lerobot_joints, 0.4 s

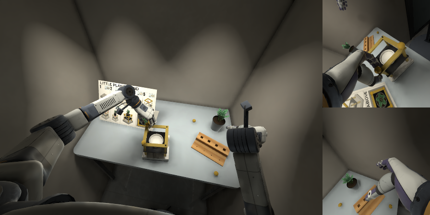R joints 6 13 -17 130 -32 -102 103, 498 -270 1161, 64 6 -76, 9 -100 0, 96, tips 15 -12 123, 21 106 124, 4 106 125, -13 107 122, -28 104 102. L joints 48 36 -59 71 94 -73 -79, 544 182 1008, -1 1 -100, 16 99 1, 29, tips 15 -25 124, 24 -69 125, 7 -69 125, -10 -41 63, -21 -39 57. Torso joints 939. Base. Camera 127 15 1648, 65 13 -75, 19 -98 0
{"right_j1.pos": 5.6, "right_j2.pos": 12.6, "right_j3.pos": -16.9, "right_j4.pos": 129.6, "right_j5.pos": -32.2, "right_j6.pos": -101.8, "right_j7.pos": 102.7, "right_grip.pos": 100, "right_thumb_x.pos": 15.0, "right_thumb_y.pos": -12.1, "right_thumb_z.pos": 123.1, "right_index_x.pos": 21.1, "right_index_y.pos": 105.7, "right_index_z.pos": 124.2, "right_middle_x.pos": 4.0, "right_middle_y.pos": 106.3, "right_middle_z.pos": 125.3, "right_ring_x.pos": -12.5, "right_ring_y.pos": 106.7, "right_ring_z.pos": 121.6, "right_little_x.pos": -28.1, "right_little_y.pos": 104.4, "right_little_z.pos": 102.2, "left_j1.pos": 48.2, "left_j2.pos": 36.0, "left_j3.pos": -59.0, "left_j4.pos": 70.7, "left_j5.pos": 94.2, "left_j6.pos": -73.5, "left_j7.pos": -79.3, "left_grip.pos": 30, "left_thumb_x.pos": 15.3, "left_thumb_y.pos": -24.6, "left_thumb_z.pos": 123.9, "left_index_x.pos": 23.9, "left_index_y.pos": -68.5, "left_index_z.pos": 125.2, "left_middle_x.pos": 6.7, "left_middle_y.pos": -69.2, "left_middle_z.pos": 125.3, "left_ring_x.pos": -9.9, "left_ring_y.pos": -41.0, "left_ring_z.pos": 63.1, "left_little_x.pos": -21.3, "left_little_y.pos": -39.3, "left_little_z.pos": 56.7, "t1.pos": 938.6, "forward.pos": 0.0, "left.pos": 0.0, "turn_left.pos": 0.0}

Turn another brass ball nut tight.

{"right_j1.pos": 5.7, "right_j2.pos": 12.7, "right_j3.pos": -16.8, "right_j4.pos": 129.6, "right_j5.pos": -32.2, "right_j6.pos": -101.9, "right_j7.pos": 102.6, "right_grip.pos": 100, "right_thumb_x.pos": 14.9, "right_thumb_y.pos": -12.0, "right_thumb_z.pos": 123.1, "right_index_x.pos": 21.1, "right_index_y.pos": 105.6, "right_index_z.pos": 124.3, "right_middle_x.pos": 3.9, "right_middle_y.pos": 106.3, "right_middle_z.pos": 125.3, "right_ring_x.pos": -12.6, "right_ring_y.pos": 106.7, "right_ring_z.pos": 121.6, "right_little_x.pos": -28.2, "right_little_y.pos": 104.3, "right_little_z.pos": 102.2, "left_j1.pos": 34.9, "left_j2.pos": 43.8, "left_j3.pos": -51.5, "left_j4.pos": 92.3, "left_j5.pos": 66.7, "left_j6.pos": -51.4, "left_j7.pos": -22.6, "left_grip.pos": 31, "left_thumb_x.pos": 15.4, "left_thumb_y.pos": -24.4, "left_thumb_z.pos": 124.0, "left_index_x.pos": 24.0, "left_index_y.pos": -68.1, "left_index_z.pos": 125.1, "left_middle_x.pos": 6.6, "left_middle_y.pos": -69.3, "left_middle_z.pos": 125.3, "left_ring_x.pos": -9.9, "left_ring_y.pos": -40.0, "left_ring_z.pos": 65.3, "left_little_x.pos": -21.4, "left_little_y.pos": -39.3, "left_little_z.pos": 59.3, "t1.pos": 938.1, "forward.pos": -0.1, "left.pos": 0.0, "turn_left.pos": 0.0}
